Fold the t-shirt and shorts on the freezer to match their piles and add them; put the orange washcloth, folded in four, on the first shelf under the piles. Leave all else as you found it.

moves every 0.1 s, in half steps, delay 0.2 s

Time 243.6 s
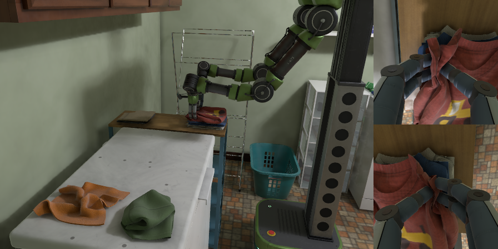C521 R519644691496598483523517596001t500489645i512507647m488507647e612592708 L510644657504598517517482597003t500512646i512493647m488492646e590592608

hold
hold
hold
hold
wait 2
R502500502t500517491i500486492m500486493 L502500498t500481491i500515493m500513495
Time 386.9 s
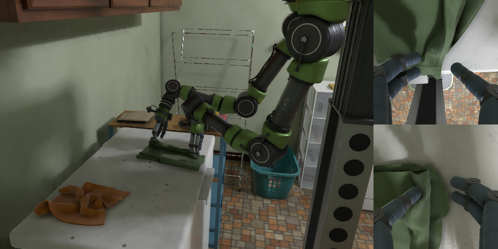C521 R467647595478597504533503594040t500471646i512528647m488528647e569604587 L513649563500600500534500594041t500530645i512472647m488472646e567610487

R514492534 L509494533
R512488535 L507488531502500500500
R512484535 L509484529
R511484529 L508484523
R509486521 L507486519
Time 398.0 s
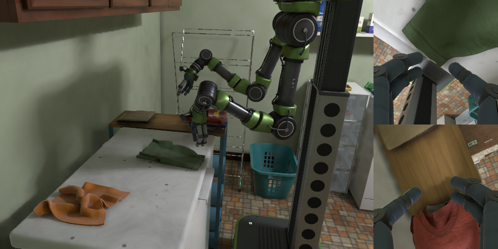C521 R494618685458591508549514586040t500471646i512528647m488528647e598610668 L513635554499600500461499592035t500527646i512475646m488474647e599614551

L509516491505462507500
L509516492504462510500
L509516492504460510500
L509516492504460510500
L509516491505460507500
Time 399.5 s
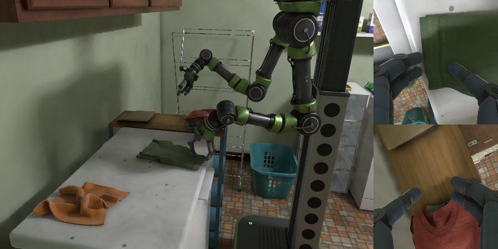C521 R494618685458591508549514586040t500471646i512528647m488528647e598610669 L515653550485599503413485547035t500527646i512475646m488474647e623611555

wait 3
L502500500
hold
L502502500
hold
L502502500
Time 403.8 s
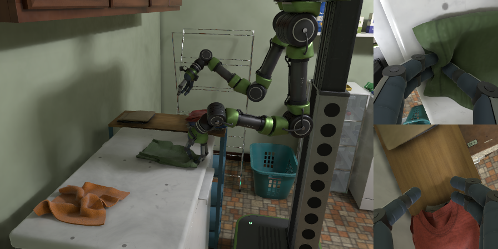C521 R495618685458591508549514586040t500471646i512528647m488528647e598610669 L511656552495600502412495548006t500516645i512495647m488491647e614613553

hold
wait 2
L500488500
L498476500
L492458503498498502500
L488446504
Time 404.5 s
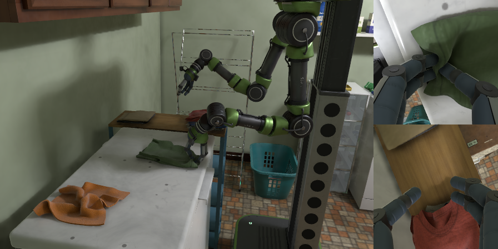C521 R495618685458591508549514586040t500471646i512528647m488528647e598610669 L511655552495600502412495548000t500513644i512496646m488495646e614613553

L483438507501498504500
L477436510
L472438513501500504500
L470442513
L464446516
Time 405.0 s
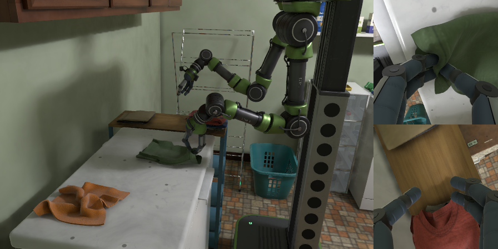C521 R495618685458591508549514586040t500471646i512528647m488528647e598610669 L506642553493600501412493547000t500512644i512496646m488495646e608613552

L460450517
L455456520500502500500
L453460520
L449464522500504500500
L447468523
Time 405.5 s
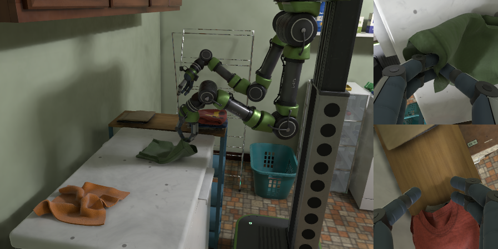C521 R494618685458591508549514586040t500471646i512528647m488528647e598610668 L498632557492600501412493548000t500512644i512496646m488495646e595614551

L445476523500504498500
L443482523499502496500
L451486520499502496500
L462490516500502498500
L479494509
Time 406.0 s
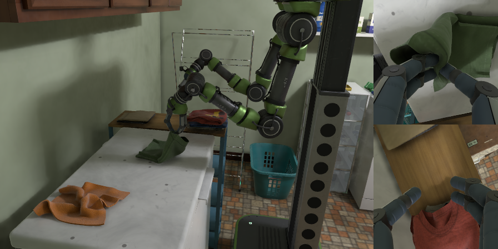C521 R494618685458591508549514586040t500471646i512528647m488528647e598610668 L486627562494600501413494549000t500512644i512496646m488495646e580612551

hold
hold
L502498500500500500500
L502498500
hold
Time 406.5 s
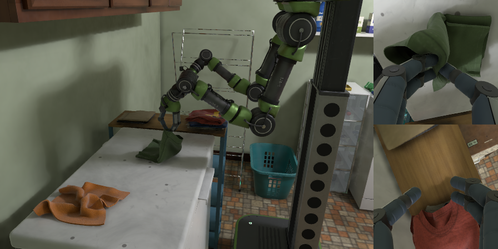C521 R495618685458591508549514586040t500471646i512528647m488528647e598610668 L482626563495600501414495550000t500512644i512496646m488495646e577611552

hold
L492500503
L483502509500502498500
L468504515499502494500
L457506519499504492500
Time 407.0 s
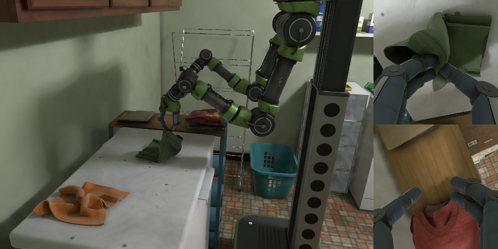C521 R495618685458591508549514586040t500471646i512528647m488528647e598610668 L481626564495600501414495550000t500512644i512496646m488495646e576611552

L449508522499504492500
L449512522499504492500
L453516522499502494500
L455520520499502494500
L455524520499502492500
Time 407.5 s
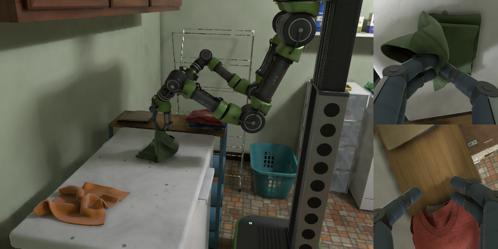C521 R494618685458591508549514586040t500471646i512528647m488528647e598610668 L471628568501600500415501552000t500512644i512496646m488495646e564607554

L455526520499502492500
L457530519499502492500
L460536517499500492500
L464540514499500494500
L468540513499500494500
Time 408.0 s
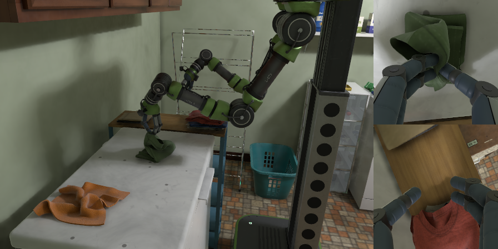C521 R494618685458591508549514586040t500471646i512528647m488528647e598610668 L461635572508600499416507553000t500512644i512496646m488495646e554601556

L474534512
L481526509499500496500
L489514506
hold
hold
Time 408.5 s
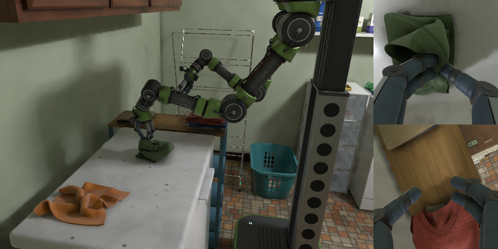C521 R494618685458591508549514586040t500471646i512528647m488528647e598610668 L455642575512599498416511553000t500512644i512496646m488495646e548598557

hold
hold
L500500500498500498500
L496504501497502496500
L492510503497502492500
L490514504498502490500
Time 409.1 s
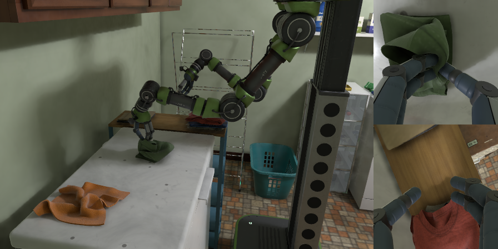C521 R495618685458591508549514586040t500471646i512528647m488528647e598610668 L454643575514599497417513553000t500512644i512496646m488495646e547597557

L490512504498500490500
L492508501499500492500
hold
L500500500498500498500
hold
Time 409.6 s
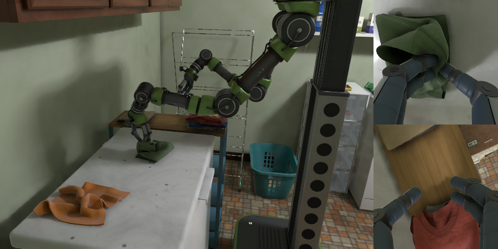C521 R494618685458591508549514586040t500471646i512528647m488528647e598610668 L452646576520598496418519554000t500512644i512496646m488495646e541593558

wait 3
Lt500487494i500510494m500510495
Lt500497498i500498498m500498498
Lt500510501i500484500m500484500
Lt500515502i500479501m500480501
Lt500516502i500479501m500480501
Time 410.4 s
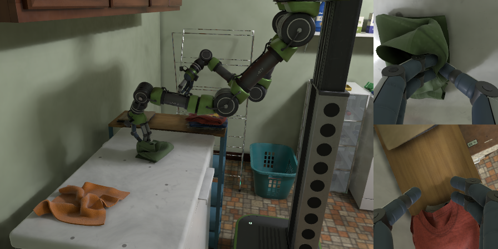C521 R494618685458591508549514586040t500471646i512528647m488528647e598610668 L452646576520598495418519553001t500512643i512494645m488493645e541593558

Lt500509501i500489501m500489501
Lt500502500i500496500m500496500
hold
Li500501500
Lt500496499i500503499m500503499
Lt500493498i500506499m500506499
hold
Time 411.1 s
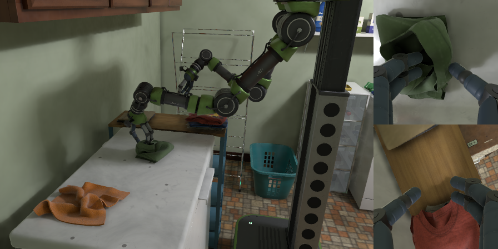C521 R494618685458591508549514586040t500471646i512528647m488528647e598610668 L452646576520598495418519553035t500526645i512475646m488474646e541593558

Lm500503500
Lt500499500
Lt500501501
Li500499500
Lt500502501
Li500499501m500499501
L498498502
L492498503503500504500
L481498509503500506500
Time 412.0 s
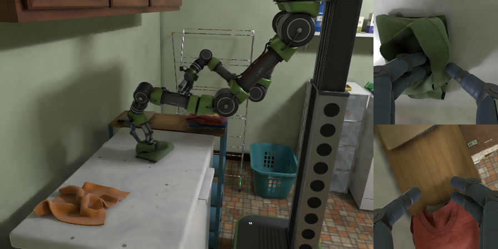C521 R494618685458591508549514586040t500471646i512528647m488528647e598610668 L452646576520598495418519553027t500523645i512478646m488478646e541593558

L472498513504500510500
L464498516504500513500
L462500518505500515500
L462502518505500515500
L460502519505500515500t500504501i500496500m500497500
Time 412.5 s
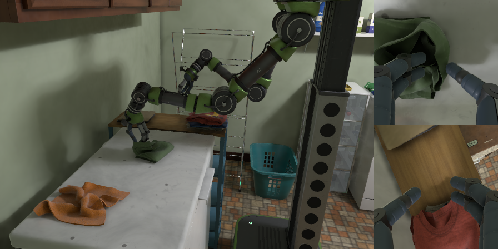C521 R494618685458591508549514586040t500471646i512528647m488528647e598610668 L445646579513599497417512554027t500523645i512479647m488478647e539591559

L464496516503500518500
L470484513503502520500m500497500
L478472512504506522500
L485464508505508519500
L494460503505510517500
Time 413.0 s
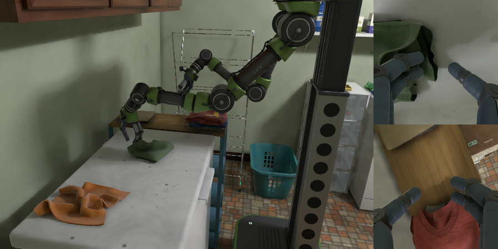C521 R494618685458591508549514586040t500471646i512528647m488528647e598610668 L437644582500600500416500555034t500526646i512475647m488475647e538590560

L504456497502510514500
L511454494502510512500
L515454495502512510500
L517454493501512508500
L517454493499512508500
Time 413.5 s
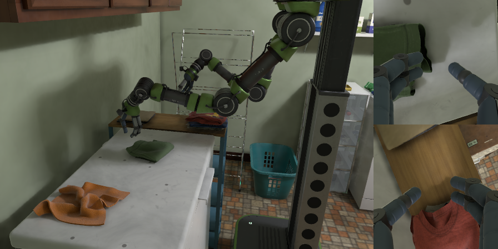C521 R494618685458591508549514586040t500471646i512528647m488528647e598610668 L437634582488599503422489562034t500526646i512475647m488475647e542593559

L515458493499510508500
L513466496501508506500
L510478496501506504500
L506488497
hold
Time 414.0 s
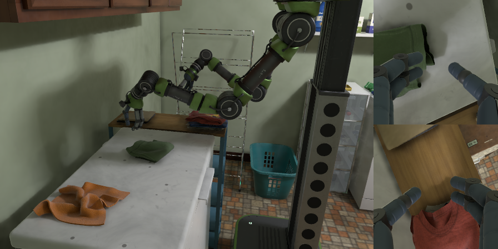C521 R495618685458591508549514586040t500471646i512528647m488528647e598610668 L439627581484599504427485567034t500526646i512475647m488475647e545596557

hold
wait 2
R503500481500502498500t500492500i500508500m500507500 L509498491500502498500t500508500i500492500m500492500
R501500459497502494500 L515496481499506496500t500510500i500490500m500490500
R503502429496504488500 L525496466499508492500m500491500
R501502409496506487500i500503500m500503500 L529494457496512490500
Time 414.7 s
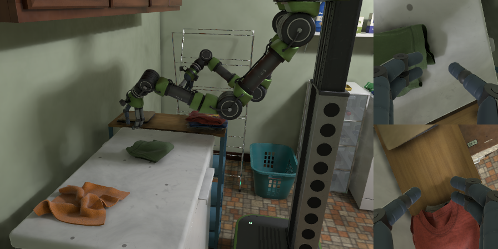C521 R495618684459591508549514586046t500468646i512531647m488531647e598610668 L440626580484599504428486568041t500530646i512471647m488472647e545596557

R501504394495508485500 L534496448496512488500
R500504391493508483500 L536496446496514487500
R500504391493508483500 L536494448496512487500
R502504390493508483500 L536494448496514487500
R503508392493508485500 L536496450496512488500
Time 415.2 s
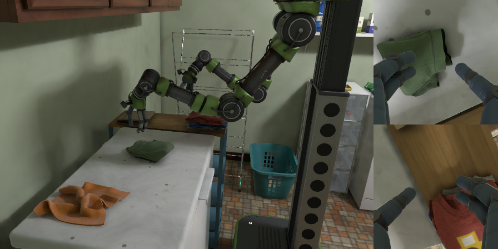C521 R495619661471596507556511582055t500463646i512535647m488535647e596610662 L447626569493600502434494575054t500536646i512465647m488465647e546597553

R503510392493506485500 L538500447496514490500
R501516394495506485500 L538504449497512492500
R501522394495506485500 L541512451499512496500
R501526394496506487500 L543516451500512498500
R501528396494506487500 L543516453500512500500
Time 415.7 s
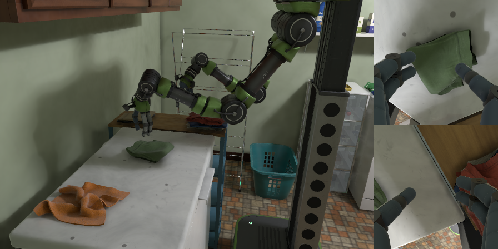C521 R495622639482598505561507579055t500463646i512535647m488535647e592608656 L454626559499600500440500580054t500536646i512465647m488465647e548598548

R503528396496506487500 L545516450500512500500
R503528396496506487500 L543514453500512500500
R501528396496506487500 L545516452500512498500
R502528400494506489500 L543516453500512498500
R502522415496504490500 L536514460500510500500
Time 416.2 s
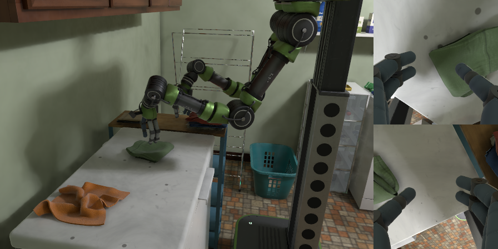C521 R495629614494600502565502576055t500463646i512535647m488535647e587606649 L464630547500600501449499586054t500536646i512465647m488465647e555602544

R504516435497504492500 L527510469500508500500
R502508463 L518504485
hold
hold
R502498502
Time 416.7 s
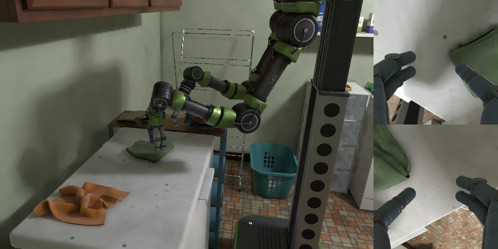C521 R496633600500600501568500574055t500463646i512535647m488535647e584604644 L470633541500600501453499589054t500536646i512465647m488465647e559604542

L502498502
hold
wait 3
R503498504 L503496504
hold
R503500504
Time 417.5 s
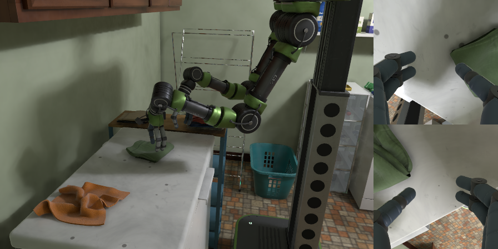C521 R496633600500600500567500574055t500463646i512535647m488535647e584604644 L470633541500600501453500588054t500536646i512465647m488465647e559604542

hold
hold
R497504496498500500500t500502500i500499500m500499500 L501504508502502502500t500498500i500501500m500502500
R492510489494502503500t500507499i500495499m500495499 L502510514505502503500t500492498i500506499m500506499
R483518481491504508500t500502500i500499500m500498500 L502520524507504505500t500498500i500502500m500502500
R477524473489504510500t500508498i500494499m500493499 L501526530511504506500t500491498i500508499m500507499
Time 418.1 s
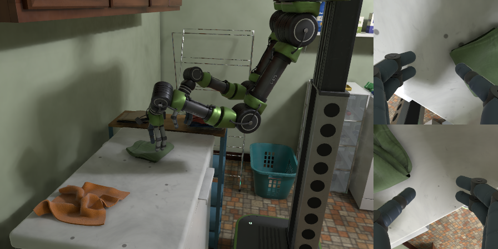C521 R495633600500600500567500574054t500464646i512535647m488535647e584604644 L470633542500600501454499589053t500535646i512465647m488466647e559604542

R473530468490506512500t500500501i500499500m500499500 L500530535513506506500t500501501i500500501m500500501
R472530466490506512500t500505500i500496500m500497500 L500530535513506508500
R472530466488506512500t500497501i500501501m500502501 L500530535513506508500m500498500
R473530468488504512500t500498500 L500532535513506508500i500499500
R475534474489504510500 L499536533511504506500
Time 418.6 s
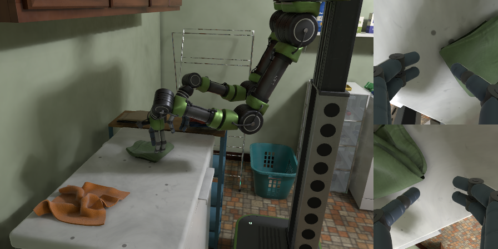C521 R489640593492599492570511570043t500470645i512530646m488530646e584604643 L469640549495599511458488590046t500532646i512469647m488469647e562606544

R480540477491504508500 L500540526509504505500
R488548486 L499546520
R492550491 L500548512
R497544494 L500544510
R499534496 L501534506
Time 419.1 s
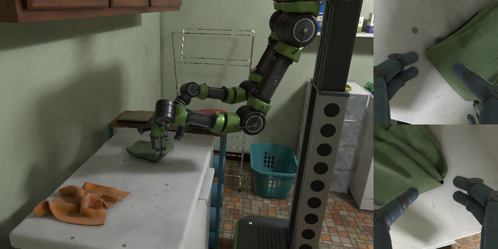C521 R484648588487598487571519568047t500467645i512532647m488531647e583603642 L468648554493598517461482590046t500532646i512469647m488469646e564606544

R502520500 L501518504
L502506502
hold
hold
L502498502
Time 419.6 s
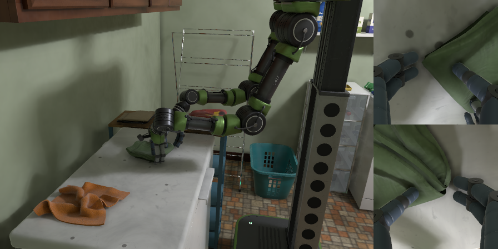C521 R484654587487598486571519568047t500467645i512532647m488531647e583603642 L468654555492598517461482590046t500532646i512469647m488469646e565607545

hold
R502500500 L502500502
R500504500 L502502502
R500506500
hold
R502504500 L502500502
R502504500
L503502504
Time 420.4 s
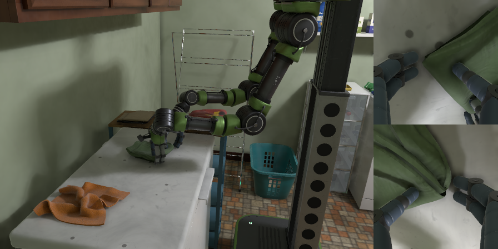C521 R483655587487598486571519568047t500468645i512532647m488531647e583603641 L468655555492598517461482590046t500532646i512469647m488469646e565607545

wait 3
R502504502i500499500 Lt500501500
hold
hold
R502504500t500505500i500495500m500495500 L500498502t500495500i500505500m500504500
R500502498
Ri500495500m500495500 L499498504t500495500i500505500m500504500
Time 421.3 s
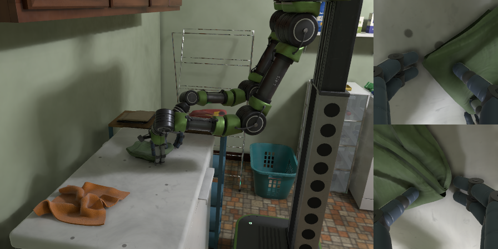C521 R483655587487598487571519568047t500468645i512532646m488531647e582603641 L468655555492598517461482590047t500533646i512469647m488469646e565607545

R498500498t500505500i500495500m500495500 L499498506t500494500i500505500m500504500
R500500498t500505500i500495500m500495500 L499498508t500494500i500505500m500504500
R499500496i500495500m500495500 Lt500494500i500505500m500504501
R499500496t500505500i500495500m500495500 L501498506t500494500i500506500m500504501
R497500496t500505500i500495500m500495500 L501498506t500494500i500506500m500505500
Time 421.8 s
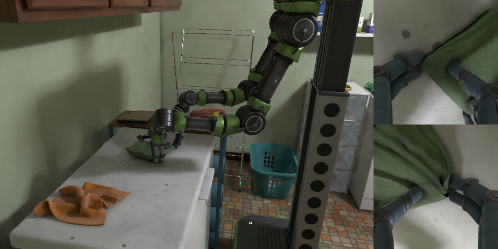C521 R482655586487598486571519568033t500474645i512524646m488524647e582602641 L467655556492598517461482590032t500525646i512476647m488475646e564607545

Rt500505500i500495500m500495500 L499500506t500494500i500506500m500506500
R500500498t500505500i500495500m500495500 L499500506t500494500i500506500m500506500
R500502498t500505500i500495500m500495500 L499500506t500493500i500506500m500506500
R499502496t500505500i500495500m500495500 L501498508t500493499i500506499m500506499
R497502496t500506500i500495500m500495500 L501500508t500493499i500506499m500506499
